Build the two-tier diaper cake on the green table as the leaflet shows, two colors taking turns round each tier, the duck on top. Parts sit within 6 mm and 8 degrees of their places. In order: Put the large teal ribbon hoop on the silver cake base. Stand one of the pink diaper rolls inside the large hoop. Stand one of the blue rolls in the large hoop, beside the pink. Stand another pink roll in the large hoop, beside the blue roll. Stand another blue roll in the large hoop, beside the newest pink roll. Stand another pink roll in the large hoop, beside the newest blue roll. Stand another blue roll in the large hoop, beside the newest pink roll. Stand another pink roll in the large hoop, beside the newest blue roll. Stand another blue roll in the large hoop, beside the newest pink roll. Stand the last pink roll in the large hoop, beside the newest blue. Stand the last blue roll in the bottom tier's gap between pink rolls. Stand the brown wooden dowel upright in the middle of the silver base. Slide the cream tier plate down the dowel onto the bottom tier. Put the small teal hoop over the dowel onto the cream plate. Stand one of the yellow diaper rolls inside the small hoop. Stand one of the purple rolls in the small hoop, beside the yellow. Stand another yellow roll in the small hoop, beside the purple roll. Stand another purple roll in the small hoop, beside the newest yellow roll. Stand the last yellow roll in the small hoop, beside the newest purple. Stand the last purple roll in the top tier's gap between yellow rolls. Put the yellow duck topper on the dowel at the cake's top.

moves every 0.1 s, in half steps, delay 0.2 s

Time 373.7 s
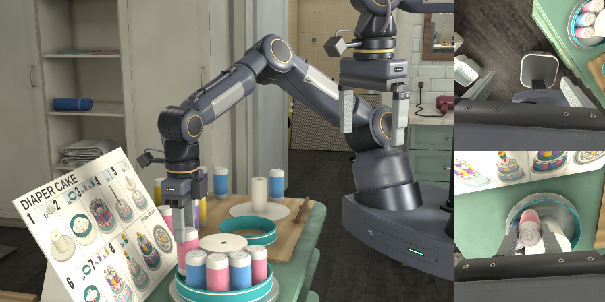C514 R474619533500600500534500594040e520534590 L557557490500600500450500586110e635498499

R503516501
hold
hold
hold
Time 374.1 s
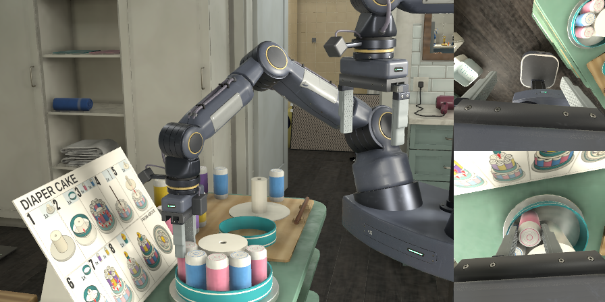C514 R475625533500600500534500594040e519535590 L557557490500600500450500586110e635499499

R500498500500502500510
R500498500500502500506
R503498501
hold
hold
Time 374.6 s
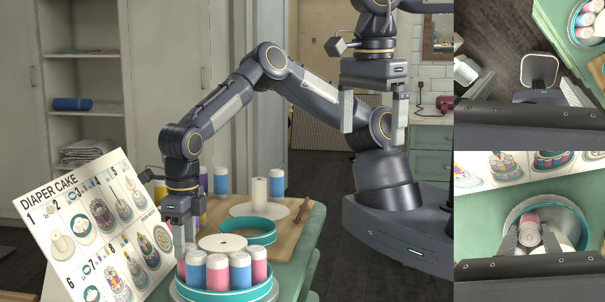C514 R474625533500600500535500594040e519535589 L557557490500600500450500586110e635499499

hold
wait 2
R501474502
R502450504500500500513
R509442516
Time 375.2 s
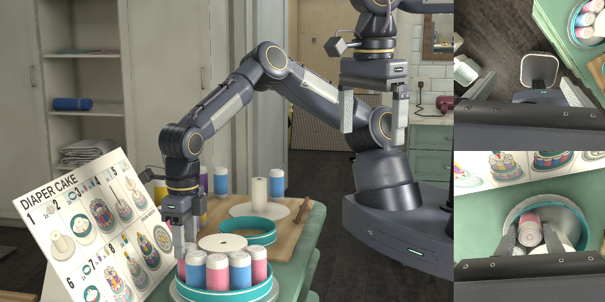C514 R475624533500600500535499594046e520535590 L557557490500600500450500586110e635499499

R518448536
R526460567500504500500
R535476592500508500500
R540488605500510500500
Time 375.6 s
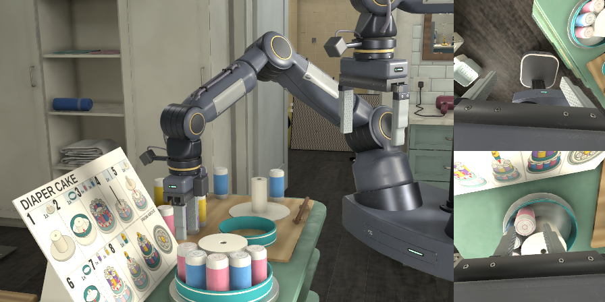C514 R476613538500600500535500594057e524526597 L557557490500600500450500586110e635499499

R542494604500510500500
R541496602500512500500
R542496604500512500500
R542498604499512498500e543470566
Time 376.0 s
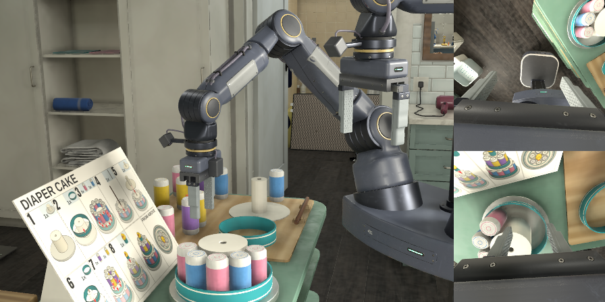C514 R485611560499600500542500591059e533514614 L557557490500600500450500586110e635499499

R542498604501512497500e546472563
R540498605502512499500
R540498600500512500500
R542498604500512500500
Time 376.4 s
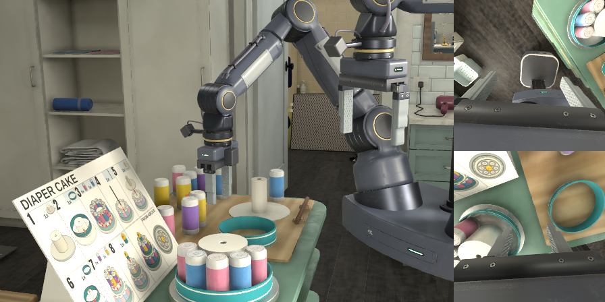C514 R493610582500600500550500587059e544507627 L557557490500600500450500586110e635498499

R542496604502512499500
R542498604502512499500
R542498604500512500500
R542498604500512500500
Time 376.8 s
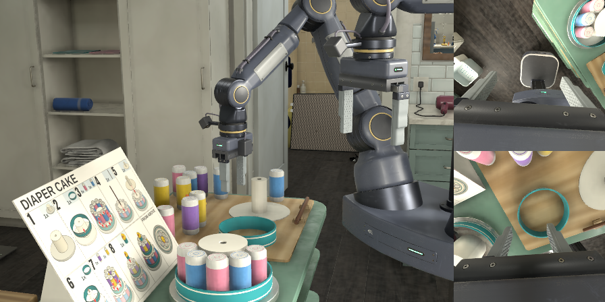C514 R502610604500600500558500582059e558503635 L557557490500600500450500586110e635498499

R542498604502512499500
R542498604502512499500
R541498602500512500500
R542498604500512500500
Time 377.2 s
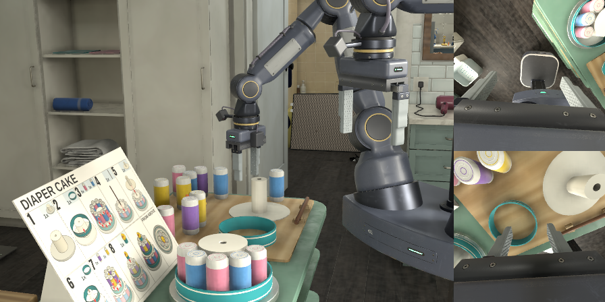C514 R510610627500600500565500576059e570500638 L557557490500600500450500586110e635498499

R543496606502512499500
R541496602502512499500
R541498602500512500500
R542498604500512500500
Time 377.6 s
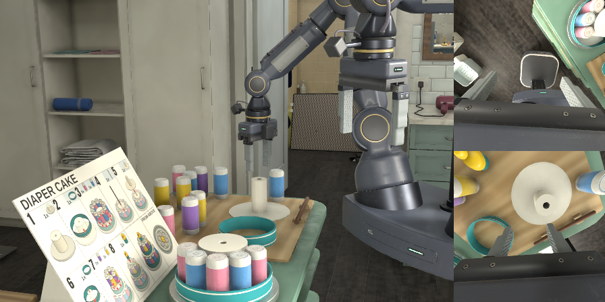C514 R519610649500600500571500570059e577498638 L557557490500600500450500586110e634498499

R542500604502512499500
R538504595502508499500
R533508584502506499500
R527514564
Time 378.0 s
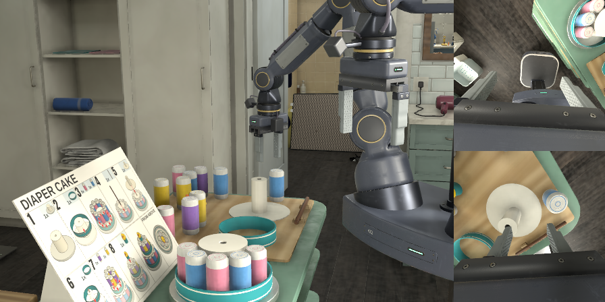C514 R527610669500600499577500564059e576498638 L557557490500600500450500586110e634498499

R516516539
R507510517
R504502505
hold
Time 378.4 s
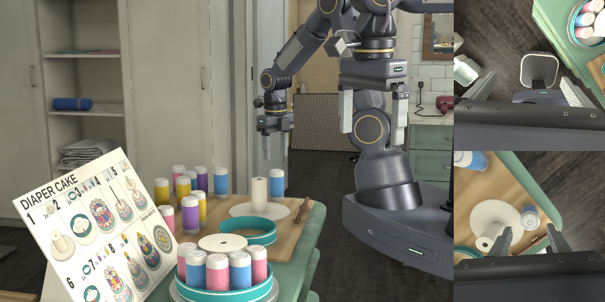C514 R532613683500600500578500562059e569500640 L557557490500600500450500586110e634498499

hold
hold
R502500499
R501508497
R500522496
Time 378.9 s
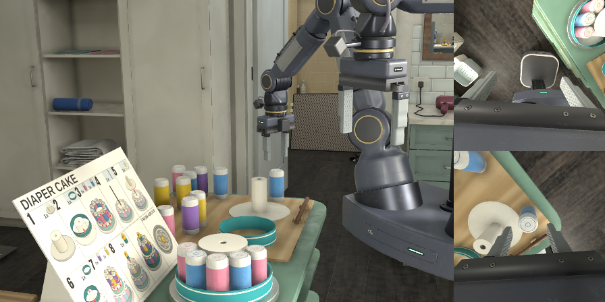C514 R532613683500600500578500562059e569500640 L557557490500600500450500586110e634498499

R500538496
R501552497
R501550497
R502538499
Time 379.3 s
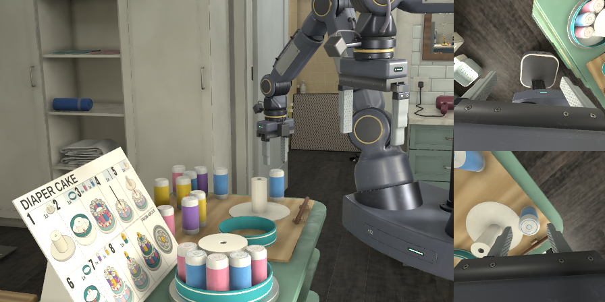C514 R532619682500600500578500562059e563503642 L557557490500600500450500586110e634498499

R504520498
R504508498
hold
hold
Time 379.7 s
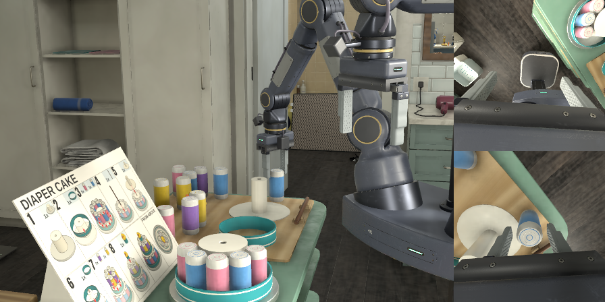C514 R532627682500600500578500562059e559505644 L557557490500600500450500586110e634498499

R503498501500500500475
hold
hold
hold
hold
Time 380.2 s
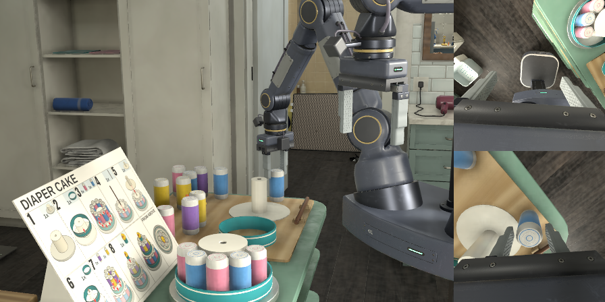C514 R532627682500600500578500562043e559505644 L557557490500600500450500586110e634498499

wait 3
R502498499500500500492
R502496499
R502478499
R502456499
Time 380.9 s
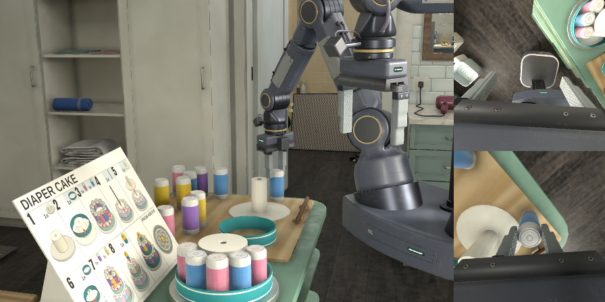C514 R532627682501600500578499562040e559505644 L557557490500600500450500586110e634498499

R504428498
R501408493498500501504
R493400479
R485406459500500500500
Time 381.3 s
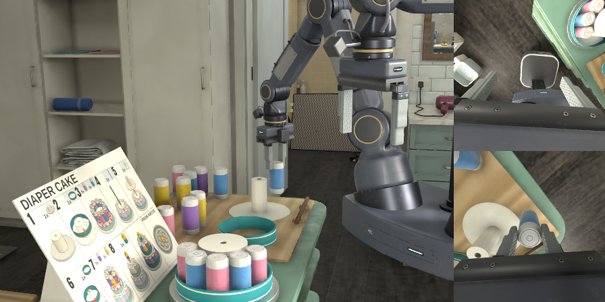C514 R532618682500600500578500562040e566502641 L557557490500600500450500586110e634498499

R476430434
R467450412
R462474401
R461488397
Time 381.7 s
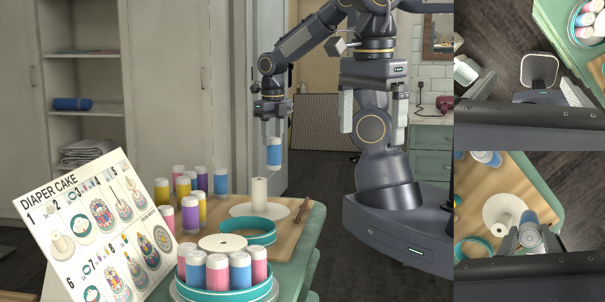C514 R528598671500600500578500562040e584497636 L557557490500600500450500586110e634498499

R461496399498502501500
R461498397
R461498399
R461498397
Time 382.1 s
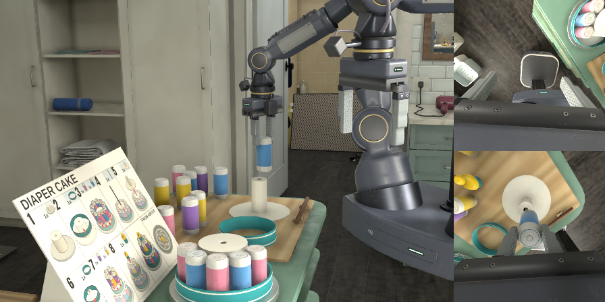C514 R519595650500600501579500561040e585497637 L557557490500600500450500586110e634498499

R459496398
R460498400
R461498399
R462496401
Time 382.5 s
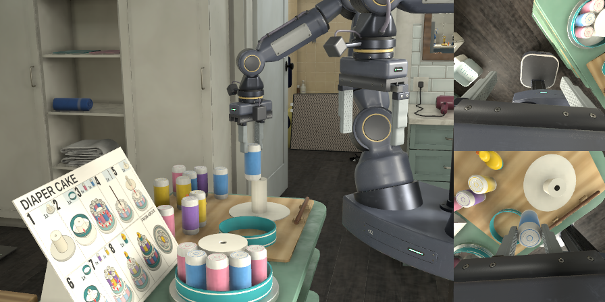C514 R510595627500600501579500561040e576499638 L557557490500600500450500586110e634498499

R461496399
R461498399
R461498397e425522482
R462496401498502501500
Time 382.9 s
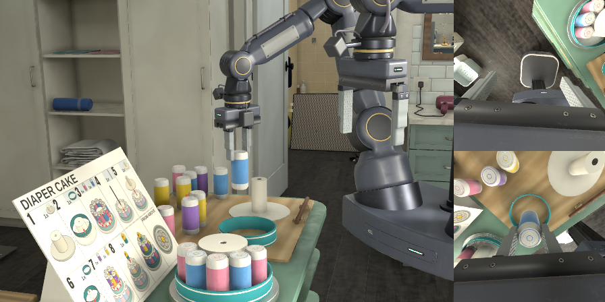C514 R501595605500600500579500561040e561501636 L557557490500600500450500586110e635498499

R461496399
R461496397
R461498399
R461498399
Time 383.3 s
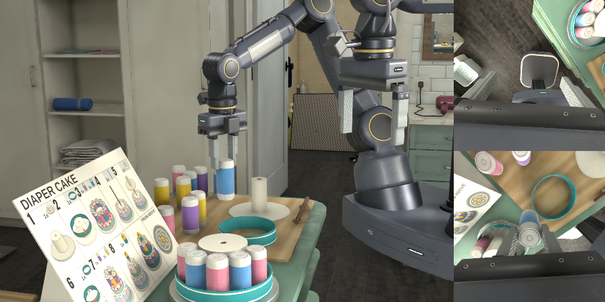C514 R492594584500600500580500561040e546507629 L557557490500600500450500586110e635499499

R461498399
R462498401
R464502406
R470508419
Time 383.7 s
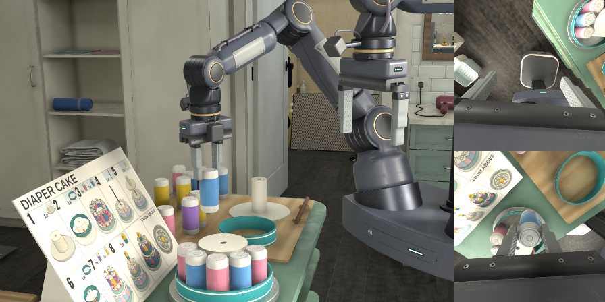C514 R483594561500600500580500561040e533514615 L557557490500600500450500586110e635499499

R478514442e467536453
R488516466
R496510484
hold
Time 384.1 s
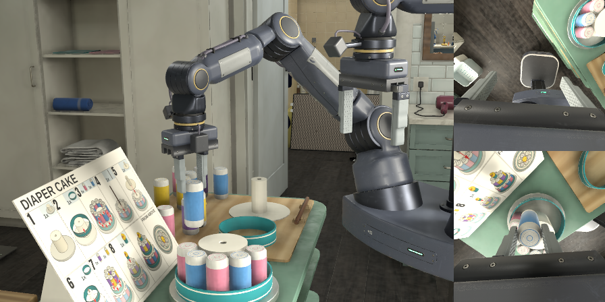C514 R477596546500600500579500561040e527521605 L557557490500600500450500586110e635498499

hold
hold
R501516502500502500500
R502534504
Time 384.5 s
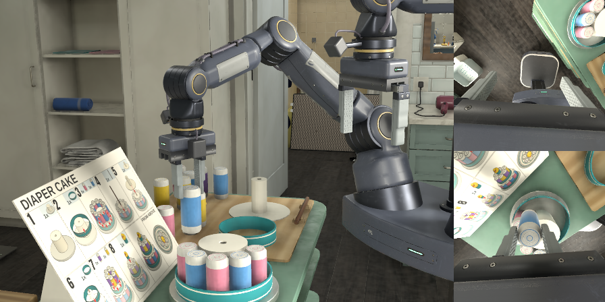C514 R476598544500600500579500561040e526522603 L557557490500600500450500586110e635498499

R502550504500502500500
R501558502500504500500
R501564502500504500500
R503564501500504500500
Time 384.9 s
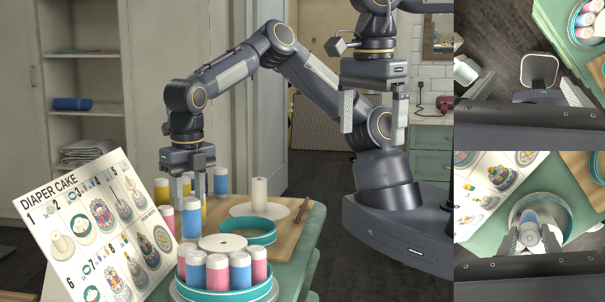C514 R476608545500600500581500559040e524525602 L557557490500600500450500586110e635498499

R503556501
R503550501500504500500
R501540502e486520497
R503532501e487518499
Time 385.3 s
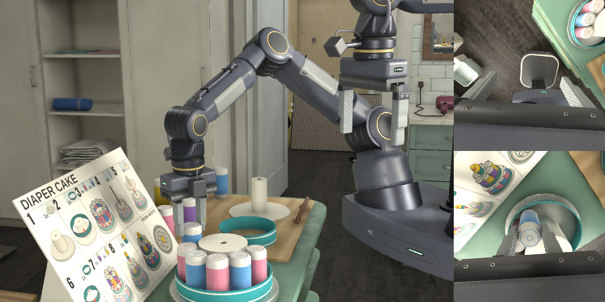C514 R476620545500600500582500557040e521529600 L557557490500600500450500586110e635498499

R503514501
hold
hold
R500498500501500502510
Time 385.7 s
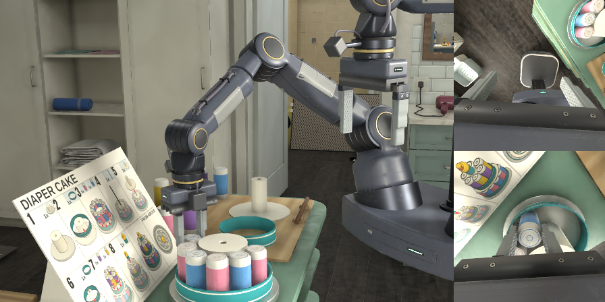C514 R476625545500600500583500556040e519531600 L557557490500600500450500586110e635498499

R500498500501500502506
hold
R503498501
hold
hold
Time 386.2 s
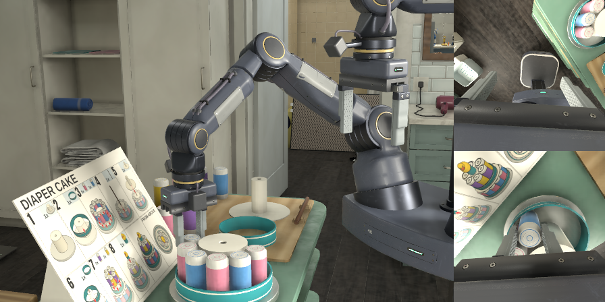C514 R476625545500600501583500556044e519531600 L557557490500600500450500586110e635498499

hold
hold
R503476501
R502454504498498501513
R499444513498492501500
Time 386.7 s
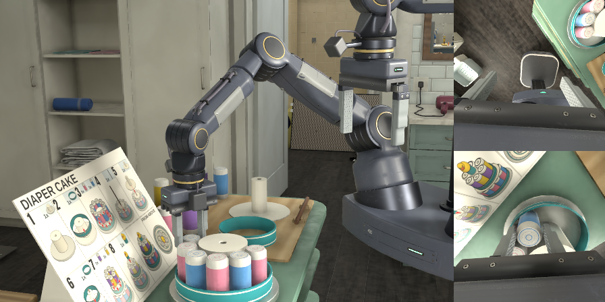C514 R476625545500600501583500556046e519531600 L557557490500600500450500586110e635498499

R495448524500484500500
R490464533500474500500
R490478537500468500500
R490488539502464499500
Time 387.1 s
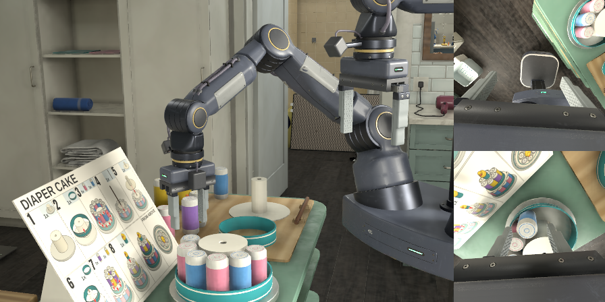C514 R475613549499600500575501566059e522526605 L557557490500600500450500586110e635498499

R490490539502462499500
R490492537500462500500
R490494537500464500500
R490496537500464500500e495508530
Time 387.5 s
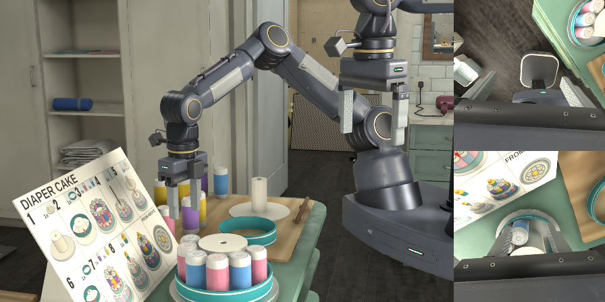C514 R472611557500600500555500584059e522525611 L557557490500600500450500586110e635498499

R490496539500464500500
R490496539500462500500
R490496537500462500500
R490498539500464500500
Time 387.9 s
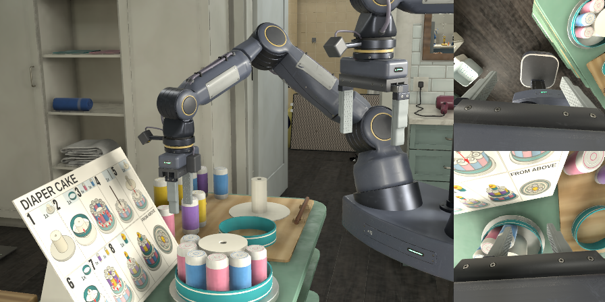C514 R470611565500600500530500595059e522526618 L557557490500600500450500586110e635499499

R489498540500464500500
R490498537500464500500
R489496540501462502500
R490496537501462502500
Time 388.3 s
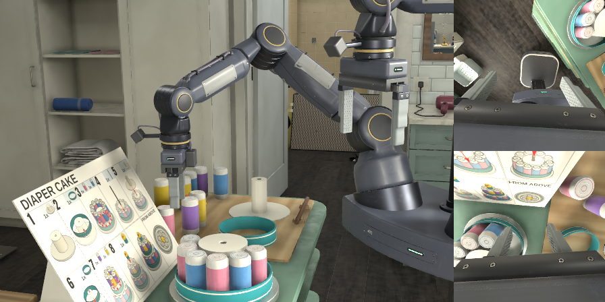C514 R467610573500600500503500600059e522526623 L557557490500600500450500586110e635499499

R490498537500464500500
R488498538500464500500
R489498540500464500500
R489498540502462499500
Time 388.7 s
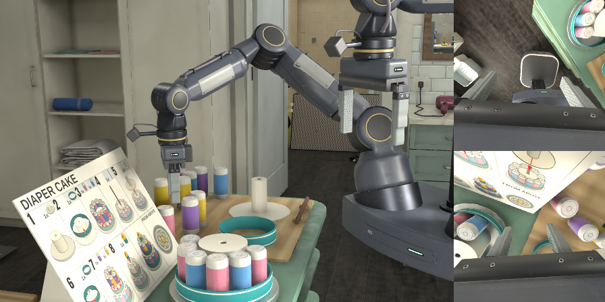C514 R464610581500600499475500597059e523527628 L557557490500600500450500586110e635499499

R490500537502462499500e497512523
R490500537500462500500e498512525
R489500540500464500500e499512524
R487502540501464502500
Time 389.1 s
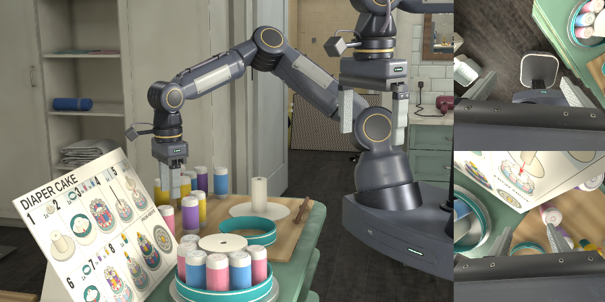C514 R461610589500600500449500586059e522529633 L557557490500600500450500586110e635498499

R487506540501466502500
R490510537500474500500
R493514529500486500500
R496510517500494500500
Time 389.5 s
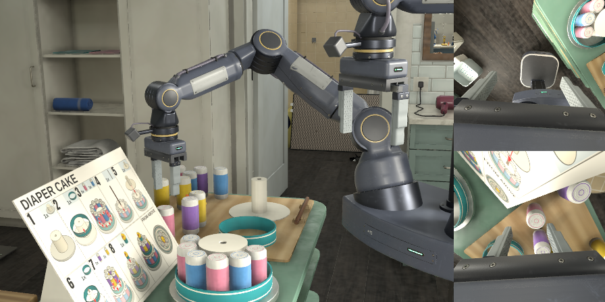C514 R458612598500600500430500571059e522531637 L557557490500600500450500586110e635499499

hold
hold
hold
R503498501
R503500501
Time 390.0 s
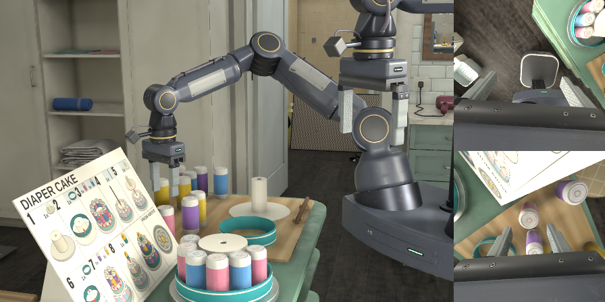C514 R457613600500600500428500569059e522532638 L557557490500600500450500586110e635499499

R503514501
R503532501
R503546501
R502550499
R502542499
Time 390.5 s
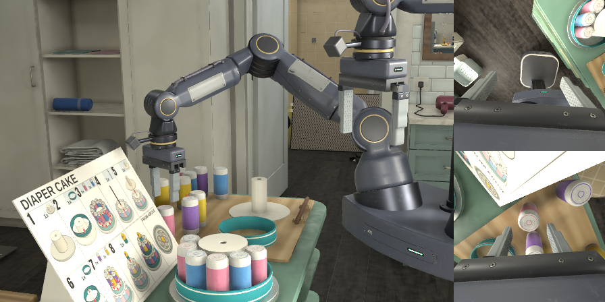C514 R457620600500600500428500570059e521534638 L557557490500600500450500586110e635499499

R503530501
R503514501
hold
hold
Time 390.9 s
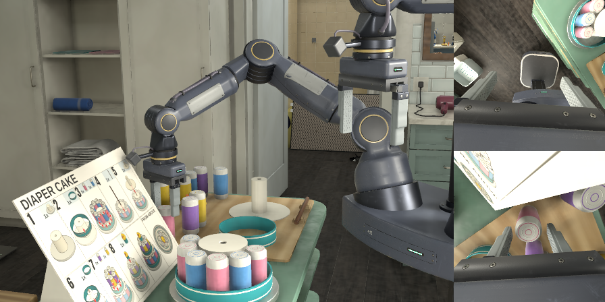C514 R457627600500600500428500570059e519537638 L557557490500600500450500586110e635499499

R504498498500498500474
hold
hold
hold
hold
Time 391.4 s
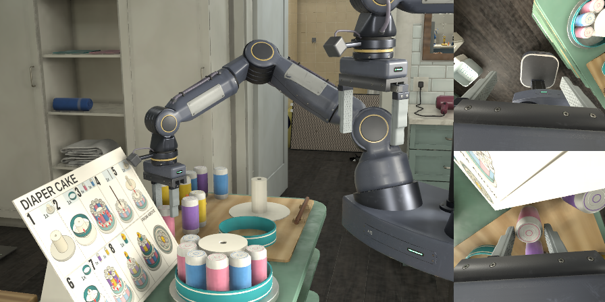C514 R458627600500600500428500569043e519537638 L557557490500600500450500586110e635499499

hold
hold
R502498499500500500493
hold
hold
R503498501
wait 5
R502498499
hold
hold
R504478498
R504454498
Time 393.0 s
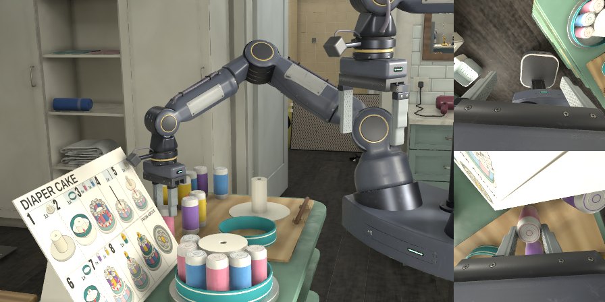C514 R457627600500600500428500569040e519537638 L557557490500600500450500586110e635499499

R502424499e516474502
R502404499e522468501
R503394501e523466497
R507400497e523470492
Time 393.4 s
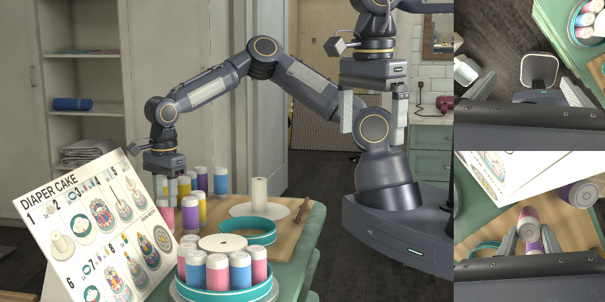C514 R457615600500600500428500569040e522531638 L557557490500600500450500586110e635498499

R524420479500492500500e523470492
R543446462500482500500e523470492
R559470440500472500500e520472491
R567488423500466500500e513480486
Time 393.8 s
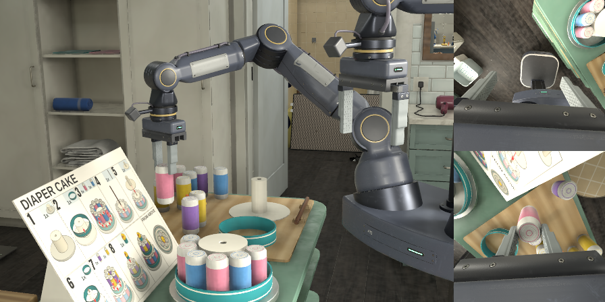C514 R460597597500600500425500566040e528524637 L557557490500600500450500586110e635498499

R566496409500464500500e501490478
R557496404500464500500e491500469
R549498401500464500500e481506460
R545498401500464500500e477510456
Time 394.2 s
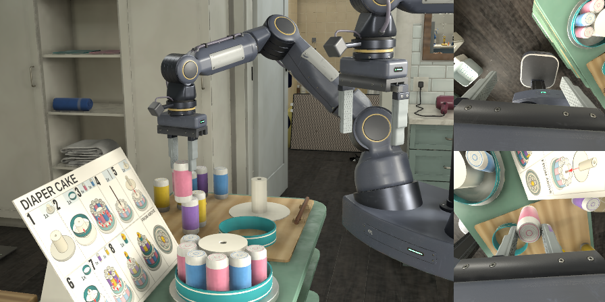C514 R474594580500600500411500546040e529521633 L557557490500600500450500586110e635499499

R539502407500468500500
R535508418500474500500
R527514441500482500500
R518518462
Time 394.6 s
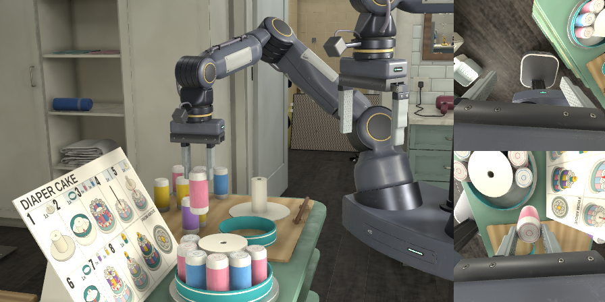C514 R482595560500600501402500522040e524523623 L557557490500600500450500586110e635498499

R509510485498498501500
R503502497
hold
hold
